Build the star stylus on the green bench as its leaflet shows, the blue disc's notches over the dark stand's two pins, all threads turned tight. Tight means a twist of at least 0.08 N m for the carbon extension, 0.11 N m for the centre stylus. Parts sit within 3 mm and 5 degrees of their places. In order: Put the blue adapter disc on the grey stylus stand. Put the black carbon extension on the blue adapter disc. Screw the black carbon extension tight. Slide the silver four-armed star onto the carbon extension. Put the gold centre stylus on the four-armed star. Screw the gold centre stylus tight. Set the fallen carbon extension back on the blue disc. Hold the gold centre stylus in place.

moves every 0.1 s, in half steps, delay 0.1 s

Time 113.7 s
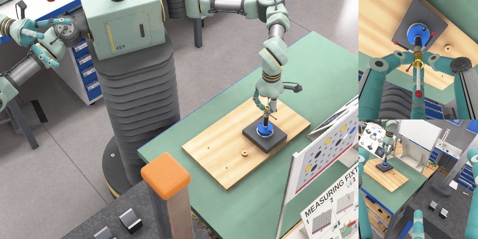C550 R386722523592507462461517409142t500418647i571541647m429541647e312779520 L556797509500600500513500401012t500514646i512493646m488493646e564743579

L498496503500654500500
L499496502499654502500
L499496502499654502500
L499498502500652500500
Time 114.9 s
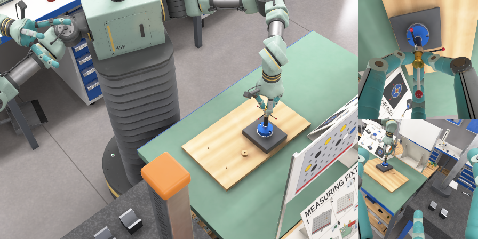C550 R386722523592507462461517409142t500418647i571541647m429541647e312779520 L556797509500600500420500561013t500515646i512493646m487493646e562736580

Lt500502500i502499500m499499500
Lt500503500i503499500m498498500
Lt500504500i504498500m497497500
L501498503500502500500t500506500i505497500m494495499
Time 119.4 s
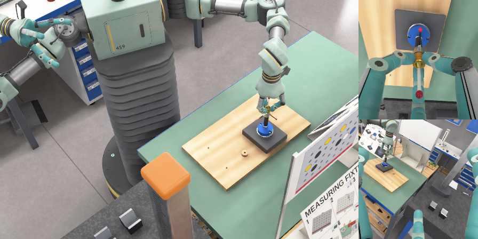C550 R386722523592507462461517409142t500418647i571541647m429541647e312779520 L556798509500600500594500465011t500515645i512493645m488494645e564747579

L498496503499634502500
L501496503499634502500
L501496503499634502500
L501496503500632500500
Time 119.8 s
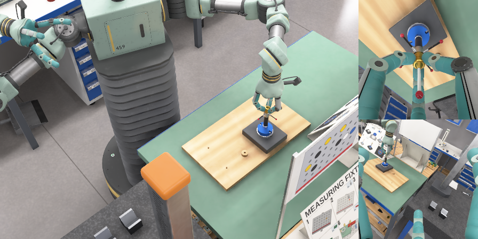C550 R386722523592507462461517409142t500418647i571541647m429541647e312779520 L556798509500600500543500410011t500515645i511493645m488494645e564744580

L499496502500632500500
L498496503500632500500t500485492i485510490
L498496503500630500500
L498496503500612500500
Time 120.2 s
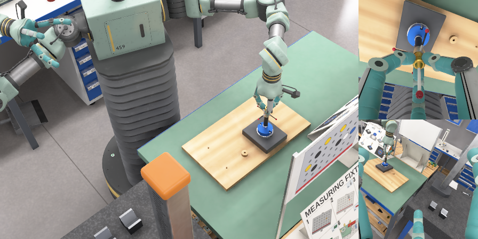C550 R386722523592507462461517409142t500418647i571541647m429541647e312779520 L556798509500600500486500401011t500515645i512494645m488494645e564742579

L499496502500592500500
L499496502500574500500
L499496502500566500500
L499496502500562500500
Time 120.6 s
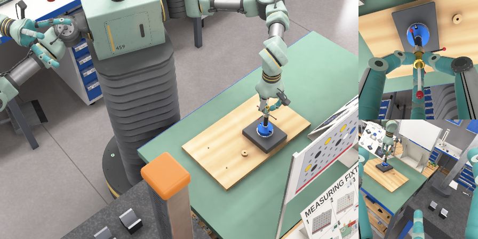C550 R386722523592507462461517409142t500418647i571541647m429541647e312779520 L556798509500600500441500419011t500515645i512494645m488494645e563740580

L501496503500560500500
L500496504500560500500
L500496504499560502500m515512490
L498496503499560502500
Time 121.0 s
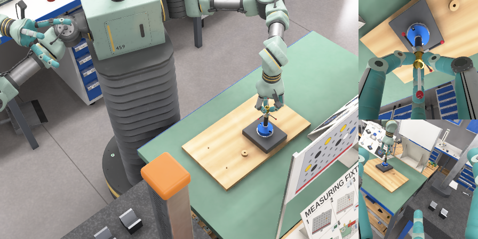C550 R386722523592507462461517409142t500418647i571541647m429541647e312779520 L556798509500600500419500442011t500515645i512494645m488494645e563739580

L499496502500560500500
L499496502500558500500
L499496502500560500500i487511491m517511489
L499496502500560500500
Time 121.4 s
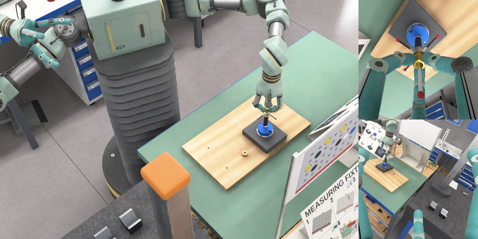C550 R386722523592507462461517409142t500418647i571541647m429541647e312779520 L556798509500600500405500469012t500515645i510493645m487495646e563738580

L499496502500560500500
L499496502498560499500
L498496503498560499500i488512491m518509488
L498496503498560499500
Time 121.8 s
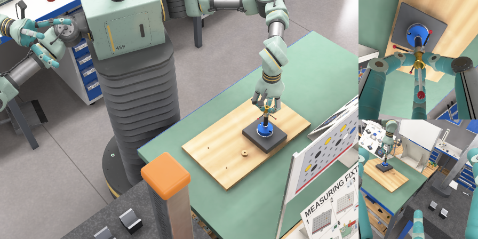C550 R386722523592507462461517409142t500418647i571541647m429541647e312779520 L556798509500600500400500499012t500515645i510492645m486496646e563737580

L500496504500558500500i490514491
L501496503500548500500
L501496503500536500500i491515491m519507489
L499496502500528500500
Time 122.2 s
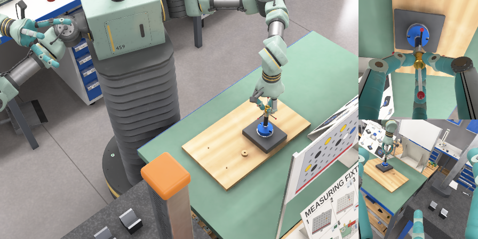C550 R386722523592507462461517409142t500418647i571541647m429541647e312779520 L556798509500600500404500528012t500515645i510493644m485497645e563737580

L499496502500522500500i491514492m521505489
L499496502500522500500
L499496502500522500500
L499496502500532500500
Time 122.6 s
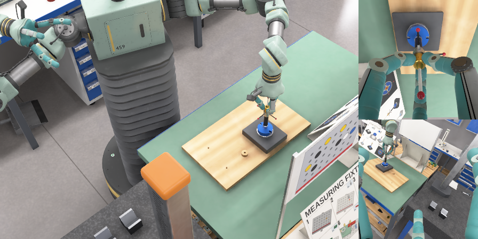C550 R386722523592507462461517409142t500418647i571541647m429541647e312779520 L556798509500600500408500539012t500515645i510493644m485497645e563736580

L499496502500540500500t499485491i492515492m522503489
L501496503500540500500
L500496504500534500500
L500496504500528500500
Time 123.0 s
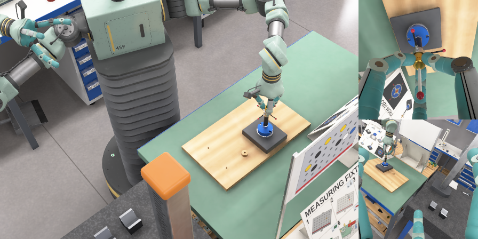C550 R386722523592507462461517409142t500418647i571541647m429541647e312779520 L556798509500600500416500555012t500514645i510493644m485497645e562736580

L498496503500524500500t499485492i492517492m523502489
L498496503500522500500
L499496502500522500500
L499496502500522500500
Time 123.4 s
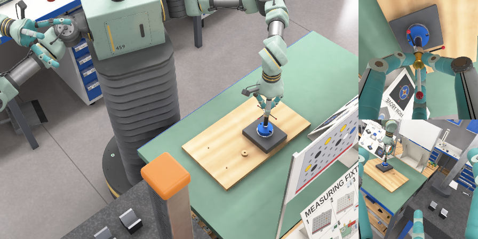C550 R386722523592507462461517409142t500418647i571541647m429541647e312779520 L556798509500600500424500565012t500514645i511493645m486496645e562736580

L499498502500520500500t499486492i491518491m523501488
L499498502500498500500
Lt499492496i482501492m519508488
Lt500496499i482497492m507512494
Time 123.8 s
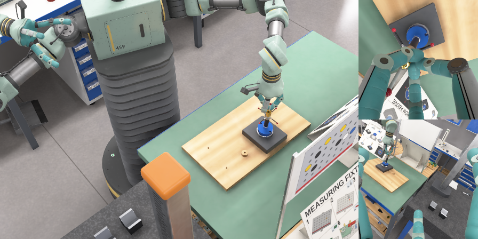C550 R386722524592507462461517409142t500418647i571541647m429541647e312779520 L556797509500600500428500570001t500504639i512507642m501492640e562735580

hold
Lt500496499i482499492m505512495
Lm506511494
Lt500510506i501488504m488501506
L500498504500506500500m489501505
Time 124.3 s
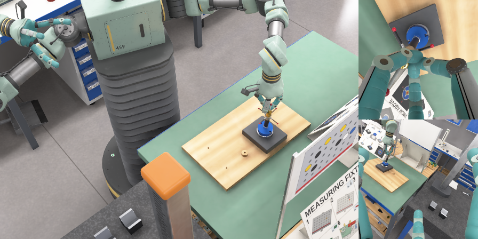C550 R386722523592507462461517409142t500418647i571541647m429541647e312779520 L556798509500600500426500567000t500504641i511505643m501493641e562736580

L500498504500516500500t500507504i497491502m493502503
L500498504500526500500t500501502i499497502m497500503
L501496503500530500500t500497498i496501498m503502498
L499496502500526500500t500490495i488506493m512507493
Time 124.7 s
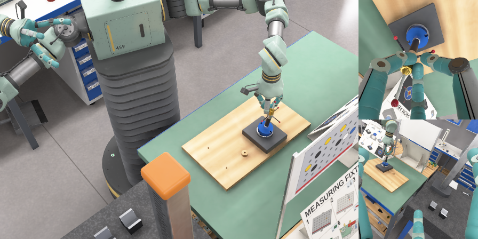C550 R386722523592507462461517409142t500418647i571541647m429541647e312779519 L556798509500600500431500573006t500512646i510495646m492495646e562735580

Lt500486492i482510488m518510488
Lt500490495i486508491m514508491
Lt500505503i505497503m496497503
Lt500504502i503498502m497498502
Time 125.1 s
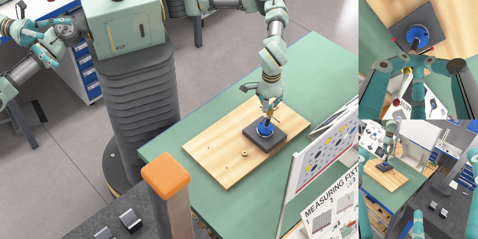C550 R386722523592507462461517409142t500418647i571541647m429541647e312779519 L556798509500600500438500579000t500508644i506497644m495497644e562735580

L501498503t500504502i504497502m496497502
Lt500499499i499500499m501500499
Lt500494497i493504496m507504496
Lt500490495i487507492m513507492
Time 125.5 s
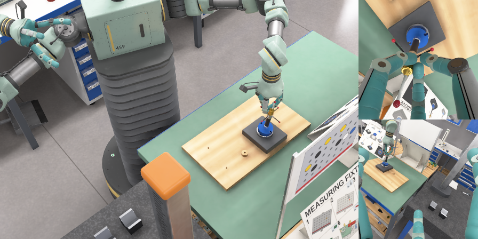C550 R386722523592507462461517409142t500418647i571541647m429541647e312779519 L556797509500600500438500579005t500512646i509495646m492496646e562735580

L501498503t500490495i487507492m513507492
Lt500496498i493503496m507504496
L501498503t500502501i501499501m500500501
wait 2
Lt500499499i498500499m502501498
Lt500498499i497501499m503501498
Lt500502500i501498500m498498499
Lt500510501i509494501m490494501
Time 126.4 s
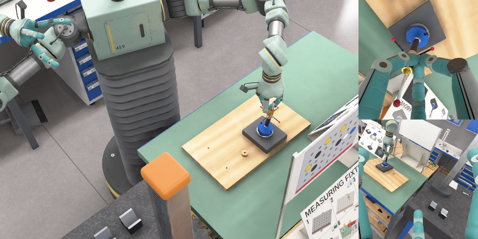C550 R386722523592507462461517409142t500418647i571541647m429541647e312779520 L557798509500600500438500579001t500510645i508497645m493497645e562735580

Lt500513502i512492502m487492502
Li511493502
Lm493496501
Lt500502500m497498500
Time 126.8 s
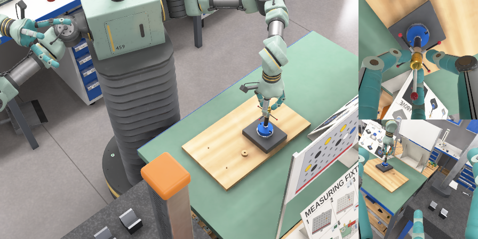C550 R386722523592507462461517409142t500418647i571541647m429541647e312779520 L557798509500600500438500579027t500522647i519489647m482490647e562735580

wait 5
L499496502
hold
hold
L499496502500454500500
L498496503500408500500
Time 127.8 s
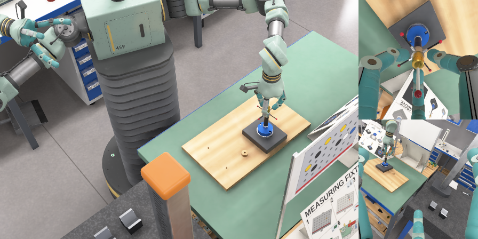C550 R386722523592507462461517409142t500418647i571541647m429541647e312779520 L557797509500600500438500579031t500524647i520488647m480489646e562735580

L498498503498366499500
L498498503498348499500
L501498503498340499500
L501498503498338499500
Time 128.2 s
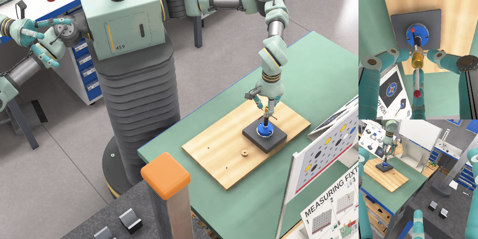C550 R386722523592507462461517409142t500418647i571541647m429541647e312779520 L556797509500600500407500537031t500524647i520488647m480489646e562736580

L501498503500338500500
L501498503500338500500
L499498502499338502500
L499498502498336499500
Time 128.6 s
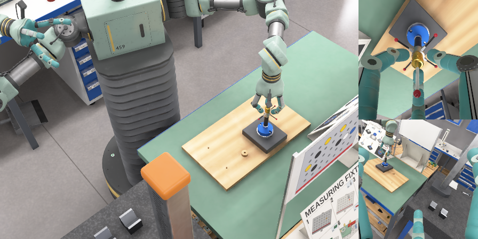C550 R386722523592507462461517409142t500418647i571541647m429541647e312779520 L556797509500600500410500456031t500524647i520488647m480489646e563738580

L499498502498336499500
L499496502498336499500t500495500i496502500m503502500
L499498502500338500500t500488500i489506500m510506500
L501498503500344500500t500488500i489506500
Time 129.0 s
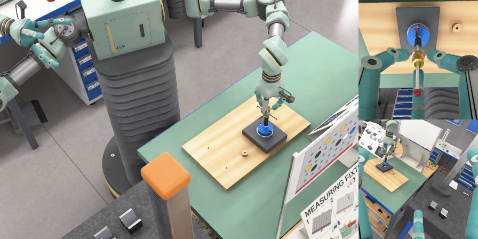C550 R386722523592507462461517409142t500418647i571541647m429541647e312779520 L556797509500600500472500404029t500523647i520488647m480489646e563741580

L500498504500374500500t500497499i496503498m503502499
L500498504500412500500t500494496i490506494m508504495
L498500503500452500500t500487492i483508488m515509489
Lt500489494i485506492m514509492
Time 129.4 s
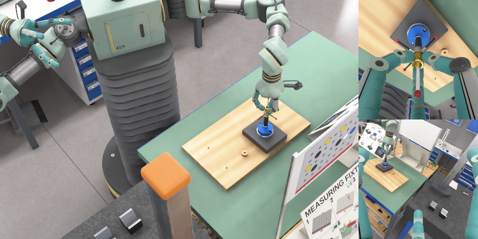C550 R386722523592507462461517409142t500418647i571541647m429541647e312779520 L557797509500600500541500409014t500515646i513494646m486492646e564743579

hold
L499496502i486505493m512509493
hold
Li485504492m512510492
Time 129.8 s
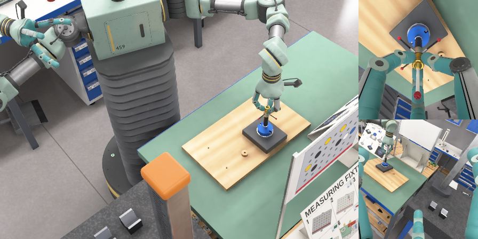C550 R386722523592507462461517409142t500418647i571541647m429541647e312779520 L557798509500600500550500413012t500514646i513494646m488492646e564744579

L499496502500506500500
L499496502500536500500
L499496502500572500500t500488494i483505491m513512491
L498496503500604500500t500487493i481506489m516513489
L498496503500620500500t500490495i486504493m512510492
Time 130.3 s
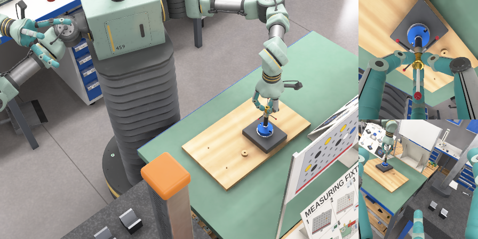C550 R386722523592507462461517409142t500418647i571541647m429541647e312779520 L557798509500600501525500403012t500513645i511493645m485494646e564743579

L498496503500628500500i488505493m514508492
L499498502500626500500i490507494m516506492
L501498503500610500500t500490495i490510493m518505491
L501498503500590500500t500491496i493511494m518503492
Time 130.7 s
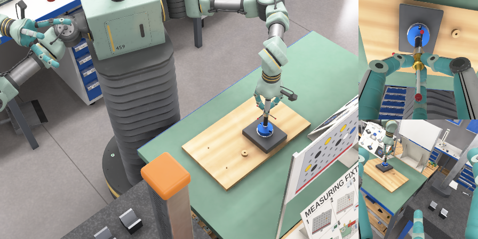C550 R386722523592507462461517409142t500418647i571541647m429541647e312779520 L556798509500600500463501407012t500513645i508488645m484497645e563741579

L501496503500574500500t500490495i493514493m519502491
L499496502499566502500t500491495i493516493m516499493
L499496502499562502500t500489494i491518491m517498492
L499496502500558500500t499487493i489521489m519498491
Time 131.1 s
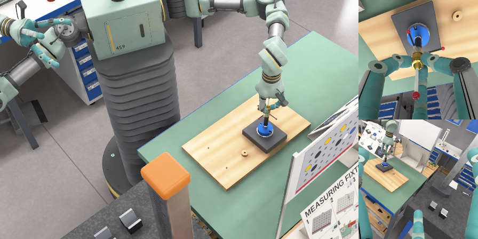C550 R386722523592507462461517409142t500418647i571541647m429541647e312779520 L556798509500600500435500424012t500513645i509487645m486500644e563740580

L500496504500548500500t499486492i488524487m521498490
L498496503500538500500m519496492
L498496503500528500500i488526487m519494492
L499496502500522500500t499486493i489527487
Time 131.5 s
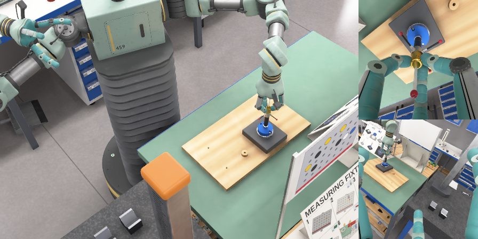C550 R386722523592507462461517409142t500418647i571541647m429541647e312779520 L556798509500600500417500444010t500512645i509487645m489501643e563739580

L499496502500520500500i490528486m519493492
L499496502500520500500
L501498503500520500500m513497495
L501500503500522500500t499483491m505504497
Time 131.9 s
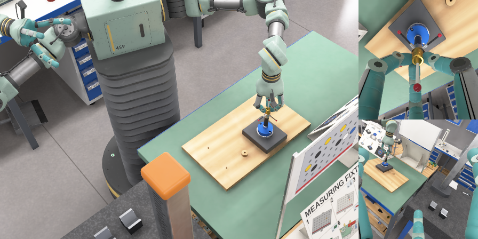C550 R386722524592507462461517409142t500418647i571541647m429541647e312779520 L556797509501600500413500452010t500515646i512490646m499491641e563739580

L501500503500522500500m501506499
L501500503500520500500
L501500503500520500500t500482490m501506499
L501500503500522500500
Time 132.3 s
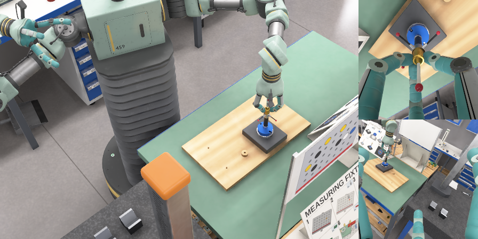C550 R386722523592507462461517409142t500418647i571541647m429541647e312779519 L556797509500600500407500462009t500516647i510491645m497492642e563738580

L499500502500532500500m501505499
L499500502500544500500
L499500502500552500500t500480489i490523487m501505499
L499500502500558500500
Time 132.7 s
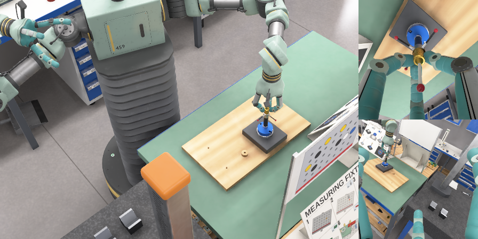C550 R386722523592507462461517409142t500418647i571541647m429541647e312779519 L556797509500600500402500480008t500517647i508491644m495494643e563738580

L499500502500560500500
L499498502500558500500i492523489m502504498
L499498502500548500500
L499498502500538500500
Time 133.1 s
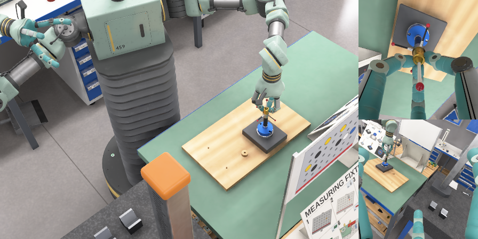C550 R386722523592507462461517409142t500418647i571541647m429541647e312779519 L556797509500600500400500506007t500517647i507491644m494497643e563737580

L498498503500528500500
L498498503500524500500t500479488i494523489m502501499
L498498503500522500500
L500498504500522500500
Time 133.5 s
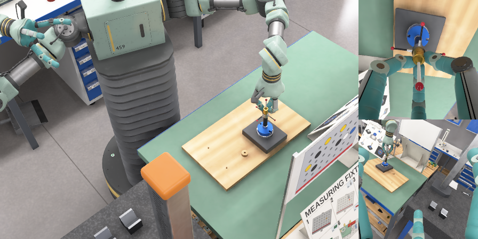C550 R386722523592507462461517409142t500418647i571541647m429541647e312779519 L556797509500600500402500521003t500513645i506494643m494498643e563737580

L501498503500530500500t500491496i488503494m511505493
L501498503500542500500t500490495i485503492m513507491
L501498503500544500500t500503504i502495505m496498504
Lt500505503i503496503m496498503
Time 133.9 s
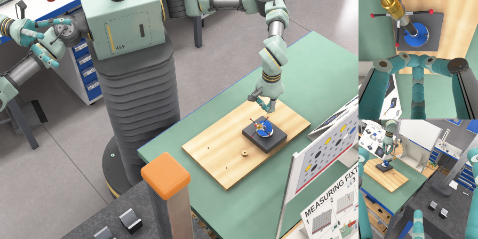C550 R386722523592507462461517409142t500418647i571541647m429541647e312779520 L556798509500600500407500537000t500508643i506499642m495497642e563737580

Lt500497498i494501497m506504497
Lt500501500i501498501m499499501
Lt500495498i495503497m505503497
Lt500497499i496502498m504502498
